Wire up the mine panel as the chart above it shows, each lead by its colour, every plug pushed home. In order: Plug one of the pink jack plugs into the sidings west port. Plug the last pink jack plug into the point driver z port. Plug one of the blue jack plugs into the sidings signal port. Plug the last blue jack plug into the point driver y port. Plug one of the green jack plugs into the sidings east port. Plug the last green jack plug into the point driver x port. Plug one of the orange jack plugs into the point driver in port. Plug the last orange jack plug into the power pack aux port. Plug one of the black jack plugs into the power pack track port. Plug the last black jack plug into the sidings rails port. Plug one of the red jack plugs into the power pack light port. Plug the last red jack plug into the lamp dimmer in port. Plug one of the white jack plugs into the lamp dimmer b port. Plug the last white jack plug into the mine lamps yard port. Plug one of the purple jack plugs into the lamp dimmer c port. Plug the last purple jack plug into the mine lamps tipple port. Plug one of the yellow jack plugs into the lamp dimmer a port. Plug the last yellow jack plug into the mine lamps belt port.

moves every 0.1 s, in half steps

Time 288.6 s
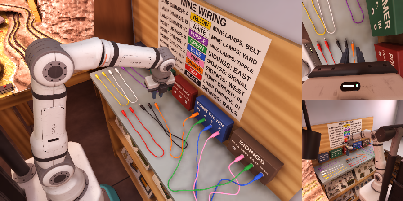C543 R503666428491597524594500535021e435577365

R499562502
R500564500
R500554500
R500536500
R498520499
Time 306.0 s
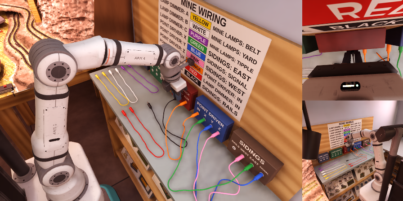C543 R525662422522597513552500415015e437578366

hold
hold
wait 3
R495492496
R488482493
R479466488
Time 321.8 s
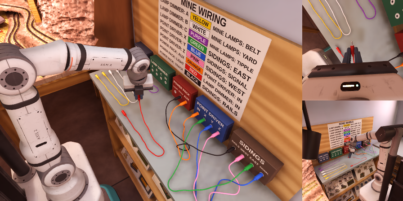C543 R485661423498597526600500506011e417574354

R544490499500560500500
R544490499500560500500
R542490498498560499500
R542490498498558499500
R543490501498558499500
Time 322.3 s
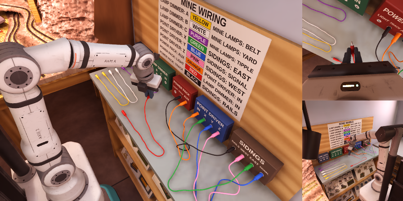C543 R496658423512597522588500453011e419574355

R544490499500560500500
R546492500500560500500
R549498503498556499500
R553514514498540499500
R554528522501524498500
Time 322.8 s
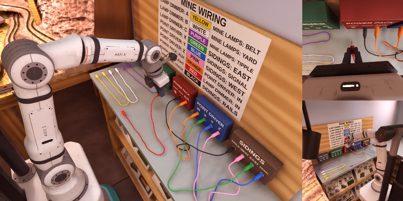C543 R509658424521597514556500417011e426575361

R541526520
R523516513
R508504506500500500500
R502502501
hold
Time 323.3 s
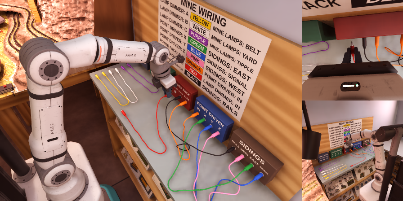C543 R515662427521597513552500415011e432577365

hold
R506498502
R511498506
R512500507
R514500508
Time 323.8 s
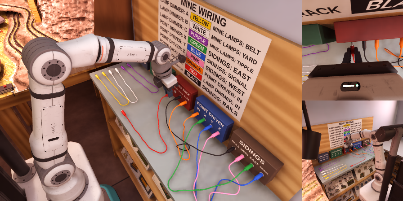C543 R516662428521597513552500415011e433577366

R515500510
R517500511
R521500512
R521500512
R518500509
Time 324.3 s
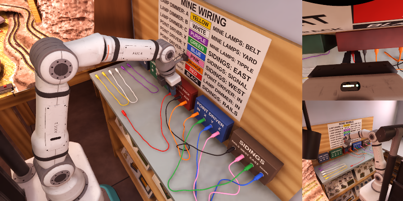C543 R520662430520597513552500415011e437579369

hold
hold
R506500502
R498500499
R497500498
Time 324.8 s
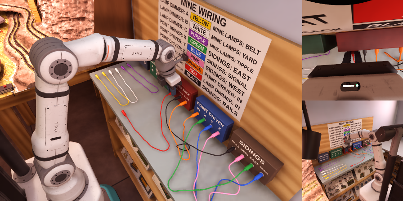C543 R520662430521597513552500415011e436578369

hold
hold
R500498500500500500500
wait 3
R498500499500500500514
R498500499500500500510
hold
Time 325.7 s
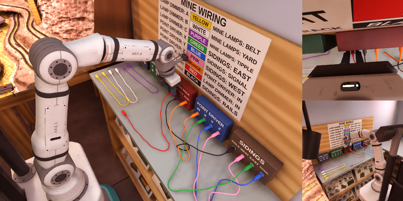C543 R520662430522597513552500415020e436578368

hold
hold
hold
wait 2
R494488495
R485476490
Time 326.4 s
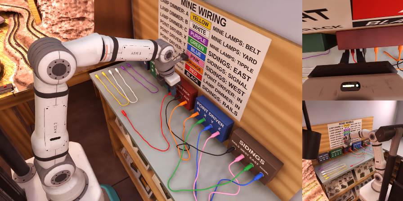C543 R519660429522597513552500415021e435578368

R467462484500490500500
R451458481500478500500
R441474481500462500500
R437498486500448500500
R437512489500442500500
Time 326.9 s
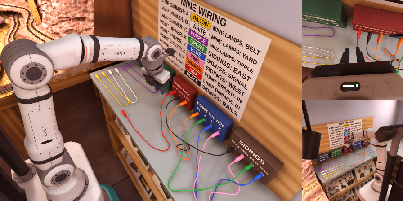C543 R505655425517597519576500435021e425575360

R436512487500440500500
R436510487502440501500
R437510489500440503500
R437512489499440502500
R436512487500440500500
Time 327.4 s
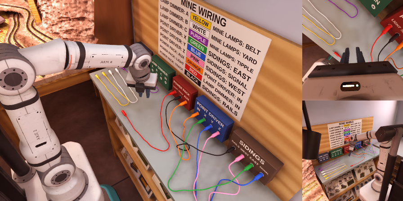C543 R488658422504597525599500485021e416574353

R436512487502442501500
R436512487502442501500
R437512489500440500500
R437514489500440500500
R443528488499448502500
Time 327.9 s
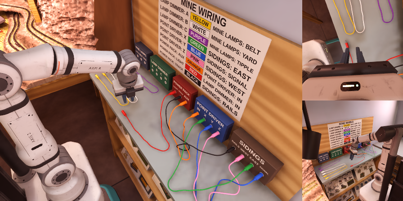C543 R471662419491597524593499538021e410574349

R453544491499458502500
R473544496502474501500
R491534498502490501500
R500518497
R500506500
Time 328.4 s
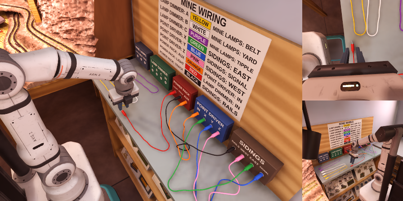C543 R466671418486597522585500552021e411574350

hold
hold
R500508500
R500518500
R500534500
R500544500
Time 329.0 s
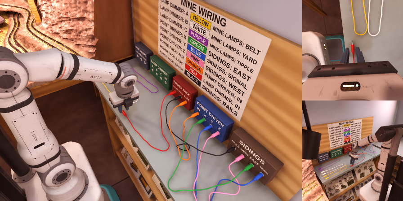C543 R466676418486596522586500552021e413574351

R500538500500498500500
R500526500
R500512500
hold
hold
R500500500498500499479
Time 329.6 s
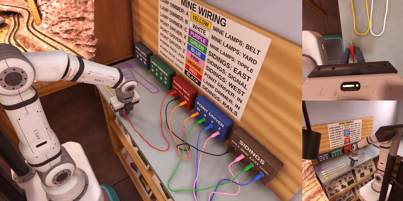C543 R466681418486596522585500553021e416574353

hold
R500500500500500500500
R500498500
hold
hold
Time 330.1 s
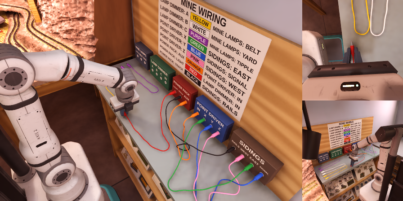C543 R466681418486597522585500553011e415574353

hold
hold
R500488500
R500472500
R502444501
R503424502500504500500
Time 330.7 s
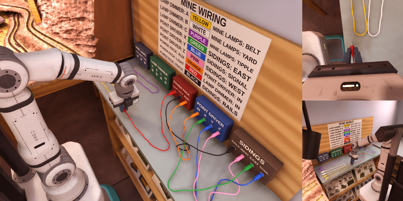C543 R466672418487597522585500552011e413574351

R514430511500522500500
R528448520500542500500
R537472524499552502500
R538488525500558500500
R542496528500560500500
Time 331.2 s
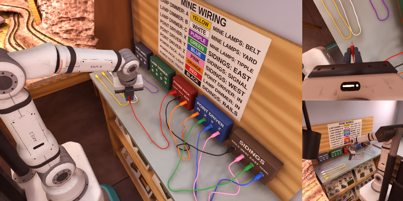C543 R474663424496597525599500513011e412574350

R542494528498560499500
R542494528498558499500
R540496527501558498500
R540496527501560498500
R540494527500560500500
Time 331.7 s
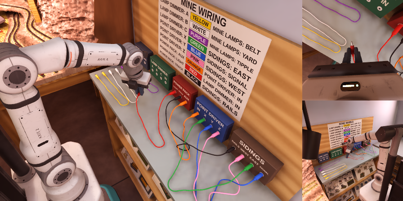C543 R485661431510597524591500459011e416574355

R540494527498560499500
R541496525498560499500
R543496526501560498500
R546498529501558498500
R551504533500542500500
